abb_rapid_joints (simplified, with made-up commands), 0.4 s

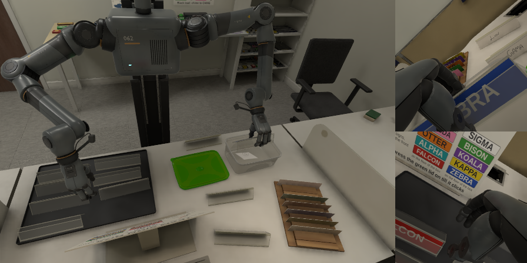R joints 20 68 -45 114 50 -53 49, 519 -247 101, -23 16 -96, 97 8 -22, 42, tips 17 18 124, 26 76 125, 6 76 124, -13 40 67. L joints 77 112 -135 110 -64 -18 163, 420 458 125, 20 3 -98, -98 -8 -20, 46, tips 16 10 122, 24 -53 122, 6 -52 120, -13 -51 116. Torso joints 700. Base. Camera 1024 0 814, -71 20 -68, 21 98 7
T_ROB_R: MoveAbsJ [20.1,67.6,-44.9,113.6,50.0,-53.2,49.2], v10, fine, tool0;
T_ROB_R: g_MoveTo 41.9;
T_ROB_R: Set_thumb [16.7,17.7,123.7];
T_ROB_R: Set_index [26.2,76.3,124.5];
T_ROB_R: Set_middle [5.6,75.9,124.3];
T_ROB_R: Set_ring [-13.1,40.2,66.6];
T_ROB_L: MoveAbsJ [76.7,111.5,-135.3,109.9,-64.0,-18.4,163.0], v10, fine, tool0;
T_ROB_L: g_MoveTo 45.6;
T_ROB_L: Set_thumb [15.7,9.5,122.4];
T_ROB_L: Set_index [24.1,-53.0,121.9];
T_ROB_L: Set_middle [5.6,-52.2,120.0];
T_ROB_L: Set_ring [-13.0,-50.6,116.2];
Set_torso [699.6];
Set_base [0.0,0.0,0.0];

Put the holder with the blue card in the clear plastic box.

T_ROB_R: MoveAbsJ [17.2,66.2,-46.1,116.2,43.7,-52.7,53.3], v80, fine, tool0;
T_ROB_R: g_MoveTo 42.1;
T_ROB_R: Set_thumb [16.8,17.4,123.7];
T_ROB_R: Set_index [26.0,76.4,124.5];
T_ROB_R: Set_middle [5.6,75.8,124.2];
T_ROB_R: Set_ring [-13.1,40.1,66.4];
T_ROB_L: MoveAbsJ [57.3,105.8,-118.1,105.5,-70.2,-29.5,171.5], v200, fine, tool0;
T_ROB_L: g_MoveTo 30.6;
T_ROB_L: Set_thumb [15.1,-1.4,124.6];
T_ROB_L: Set_index [24.1,-48.5,120.0];
T_ROB_L: Set_middle [5.6,-49.4,118.3];
T_ROB_L: Set_ring [-13.2,-47.8,114.7];
